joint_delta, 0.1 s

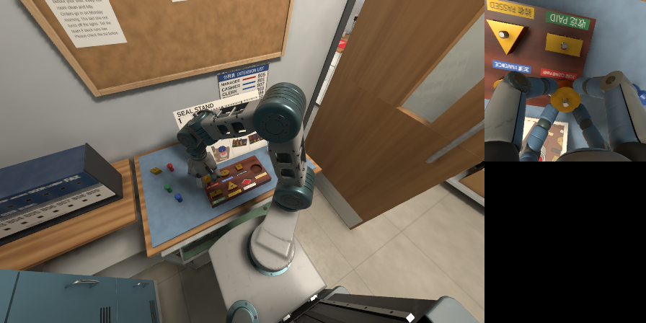R joints 52 -95 13 113 -1 53 -13, 415 107 85, 0 1 -100, 55 84 1, 35, tips 0 -27 157, 28 0 157, 0 27 157, -27 0 157. Torso joints 528. Base. Head -26 52. Camera 8 130 693, 55 -27 -79, -44 -90 0

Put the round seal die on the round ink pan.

R508519518501505480466486t500514495i480500491m500480491r519500491 B500500500
